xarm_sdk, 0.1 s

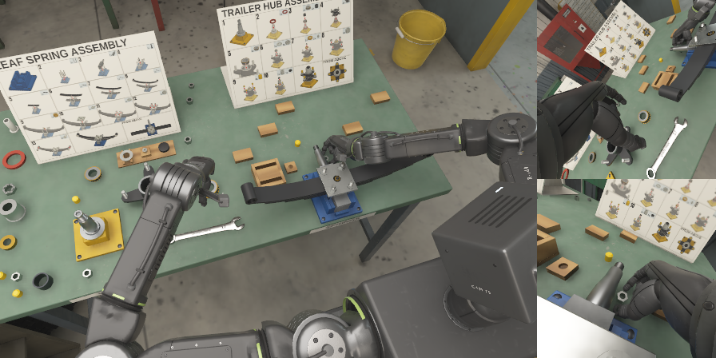R 566 -56 13, 0 34 -94, 100 -3 -1, 17, tips 12 19 105, 13 60 105, 5 37 63, -8 34 56, -18 33 50. L 452 310 233, 0 0 -100, -90 43 0, 45, tips 13 0 104, 13 -79 106, 6 -37 62, -8 -34 55, -18 -33 50. Base. Camera 41 323 988, 45 -17 -88, -30 -95 3
right.set_servo_cartesian([566.0, -56.0, 13.1, -179.6, -19.8, 88.3])
right.set_gripper_position(180)
right.move_thumb(12.5, 18.7, 104.7)
right.move_index(12.7, 60.1, 105.3)
right.move_middle(5.0, 36.7, 62.6)
right.move_ring(-8.3, 33.7, 55.8)
right.move_little(-18.2, 32.6, 50.4)
left.set_servo_cartesian([452.3, 310.3, 233.3, 179.9, -0.3, -115.3])
left.set_gripper_position(475)
left.move_thumb(12.8, 0.0, 104.4)
left.move_index(12.7, -78.7, 105.5)
left.move_middle(5.6, -36.5, 62.0)
left.move_ring(-8.0, -33.6, 55.1)
left.move_little(-17.7, -33.2, 49.7)
base.move(0.0, 0.0, 0.0)

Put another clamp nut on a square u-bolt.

right.set_servo_cartesian([566.0, -55.6, 12.5, -179.6, -19.8, 88.3])
right.set_gripper_position(95)
right.move_thumb(12.5, 24.7, 104.7)
right.move_index(12.7, 55.1, 105.3)
right.move_middle(5.4, 36.7, 62.3)
right.move_little(-18.1, 32.6, 50.5)
left.set_servo_cartesian([452.2, 310.2, 233.4, 179.9, -0.3, -115.3])
left.set_gripper_position(472)
left.move_thumb(12.8, -0.1, 104.4)
left.move_index(12.7, -78.9, 105.5)
left.move_middle(5.6, -36.4, 61.3)
left.move_ring(-8.1, -33.6, 54.4)
left.move_little(-17.5, -33.2, 49.8)
base.move(0.0, 0.1, 0.0)
